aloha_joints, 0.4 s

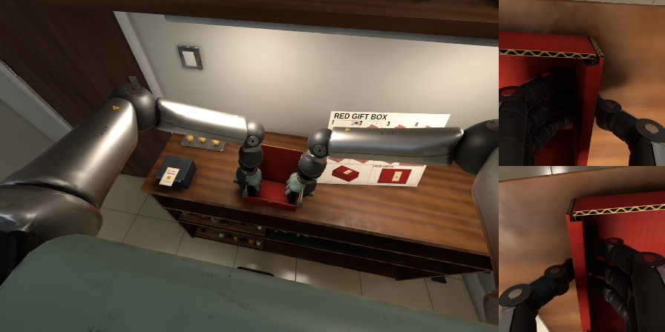R joints 85 24 -114 100 -64 -12 76, 485 -106 34, 6 -1 -100, 3 100 0, 3, tips 0 -11 142, 23 11 144, 0 10 145, -23 10 145. L joints 82 19 -110 94 -70 -14 73, 488 94 24, 6 6 -100, 3 100 6, 8, tips 0 12 141, 23 -14 144, 0 -14 144, -23 -13 144. Torso joints 840. Base. Head 11 55. Camera 125 16 706, 56 11 -82, 19 -98 0
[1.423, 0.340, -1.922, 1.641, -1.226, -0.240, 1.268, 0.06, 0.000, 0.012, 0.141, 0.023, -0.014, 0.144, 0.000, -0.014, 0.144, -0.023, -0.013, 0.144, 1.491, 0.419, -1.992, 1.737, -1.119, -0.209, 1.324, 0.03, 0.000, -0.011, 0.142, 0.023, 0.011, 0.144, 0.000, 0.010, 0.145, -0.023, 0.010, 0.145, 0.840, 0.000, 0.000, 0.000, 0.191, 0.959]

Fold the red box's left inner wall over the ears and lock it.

[1.415, 0.416, -1.901, 1.681, -1.156, -0.227, 1.215, 0.00, 0.000, -0.010, 0.130, 0.023, -0.004, 0.141, 0.000, -0.005, 0.141, -0.023, -0.003, 0.142, 1.481, 0.415, -1.999, 1.724, -1.114, -0.209, 1.321, 0.00, 0.000, 0.012, 0.129, 0.023, 0.002, 0.141, 0.000, -0.004, 0.139, -0.023, -0.004, 0.140, 0.840, 0.000, 0.000, 0.000, 0.189, 0.957]
